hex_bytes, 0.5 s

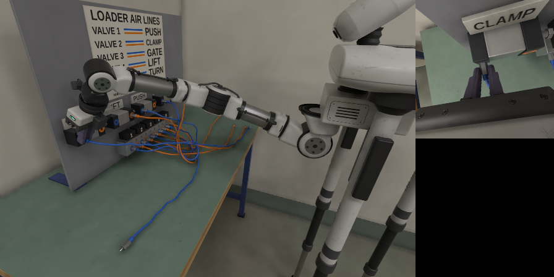R -366 295 590, -46 87 20, 39 -1 92, 14. Base. Camera 503, 1 44 90, 100 -2 0

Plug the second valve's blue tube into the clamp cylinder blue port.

7FC80B8037FA7FB810BB87FF800800
